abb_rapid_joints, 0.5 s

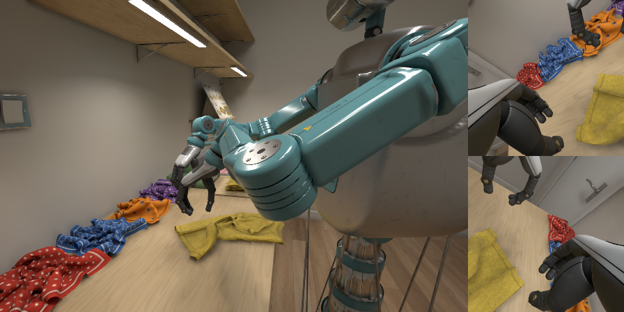R joints 52 28 -48 83 61 -68 -18, 541 -132 940, -4 -4 -100, 59 80 -5, 31, tips 15 24 125, 21 70 126, 4 70 125. L joints 60 19 -77 103 27 -93 81, 465 40 939, -9 -1 -100, -99 -11 9, 34, tips 15 -22 124, 21 -71 125, 4 -71 125. Torso joints 381. Base. Camera 331 623 1220, 6 -97 -22, -100 -7 1
T_ROB_R: MoveAbsJ [51.7,28.3,-47.9,82.6,61.0,-67.8,-17.9], vmax, fine, tool0;
T_ROB_R: g_MoveTo 31.3;
T_ROB_R: Set_thumb [14.8,23.6,124.5];
T_ROB_R: Set_index [21.4,70.1,125.6];
T_ROB_R: Set_middle [4.1,69.6,125.1];
T_ROB_L: MoveAbsJ [60.4,19.0,-77.1,102.7,27.0,-93.1,81.3], vmax, fine, tool0;
T_ROB_L: g_MoveTo 33.8;
T_ROB_L: Set_thumb [15.0,-22.3,124.0];
T_ROB_L: Set_index [21.0,-70.8,125.2];
T_ROB_L: Set_middle [4.0,-71.2,125.2];
Set_torso [381.1];
Set_base [0.0,0.0,0.0];

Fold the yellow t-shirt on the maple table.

T_ROB_R: MoveAbsJ [50.1,28.0,-44.3,86.2,58.1,-70.0,-17.4], vmax, fine, tool0;
T_ROB_R: g_MoveTo 31.5;
T_ROB_R: Set_thumb [15.0,23.4,124.5];
T_ROB_R: Set_middle [4.1,69.7,125.1];
T_ROB_L: MoveAbsJ [50.0,15.9,-64.6,105.1,16.2,-98.7,71.2], vmax, fine, tool0;
T_ROB_L: g_MoveTo 33.6;
T_ROB_L: Set_thumb [15.1,-22.2,123.9];
T_ROB_L: Set_middle [4.0,-71.9,125.4];
Set_torso [328.9];
